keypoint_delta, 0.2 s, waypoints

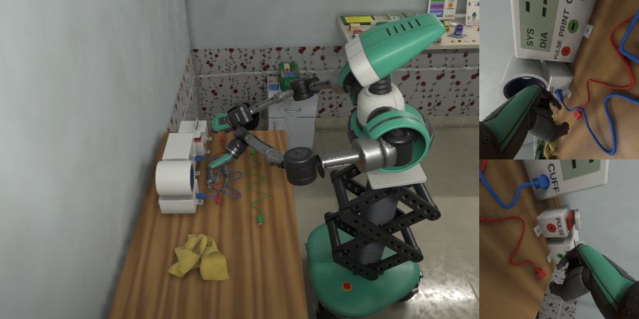R -118 1017 1476, 0 77 64, -100 0 0, 16, tips 16 25 124, 15 69 125, 7 43 74, -10 40 66, -21 40 59. L -119 1016 1095, -1 77 -64, 100 0 -1, 17, tips 16 -25 124, 15 -69 125, 7 -44 74, -10 -40 66, -22 -39 59. Base. Camera 1074, -2 62 78, 100 4 0

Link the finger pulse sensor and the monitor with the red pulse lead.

R500500499496499500505499500t500500500i500500500m500500500r500500500l500500500 L501500500502500499493500500t500500500i500500500m500500500r500500500l500500500 B500500500
